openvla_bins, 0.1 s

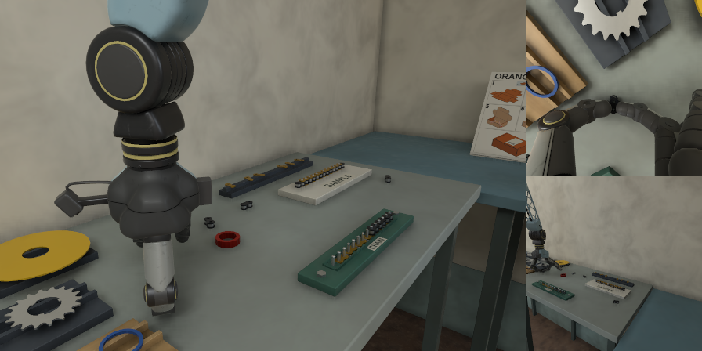R -127 150 488, -1 94 34, -25 -34 91, 6, tips 0 -17 159, 30 125 157, 0 13 161, -30 125 157. Camera 1159, 0 -95 -30

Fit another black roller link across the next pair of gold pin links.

128 128 128 128 128 128 0 128 129 127 128 125 130 128 126 127 128 126 130
